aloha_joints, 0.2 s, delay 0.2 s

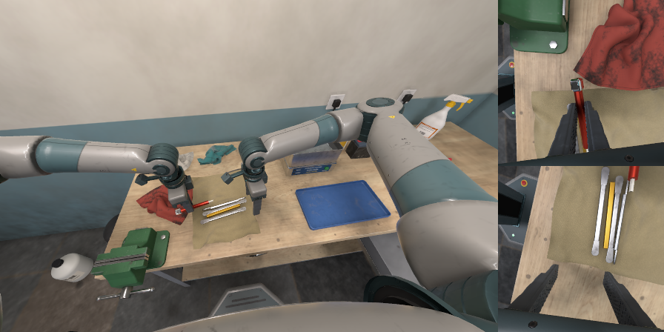R joints 85 26 -102 123 79 -81 -1, 453 -70 1006, -1 -1 -100, 99 15 -1, 80. L joints 89 40 -108 126 -102 75 10, 467 171 1001, 0 0 -100, 98 22 0, 14. Torso joints 855. Base. Head -8 48. Camera 134 -10 1578, 66 -9 -75, -14 -99 0
[1.550, 0.705, -1.884, 2.200, -1.781, 1.316, 0.173, 0.11, 1.483, 0.459, -1.781, 2.149, 1.372, -1.414, -0.011, 0.62, 0.855, 0.000, 0.000, 0.000, -0.140, 0.839]

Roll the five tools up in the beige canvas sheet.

[1.573, 0.809, -1.893, 2.209, -1.765, 1.314, 0.002, 0.08, 1.452, 0.316, -1.780, 2.005, 1.364, -1.403, -0.006, 0.62, 0.855, 0.000, 0.000, 0.000, -0.140, 0.839]
